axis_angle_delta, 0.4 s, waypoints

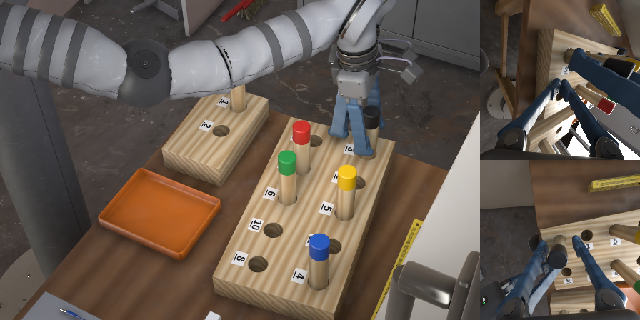R 696 -18 101, 17 -3 -99, -18 -98 0, 54. L 640 17 65, -9 -66 -75, -11 -74 67, 0. Camera 749 -983 1073, -19 65 -73, 97 23 -5

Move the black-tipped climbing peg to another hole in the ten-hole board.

right position: 0.1 0.0 -0.2; gripper: 1.9
left position: 0.0 0.0 -0.5; rotation: 0.97 0.23 0.11 0.1
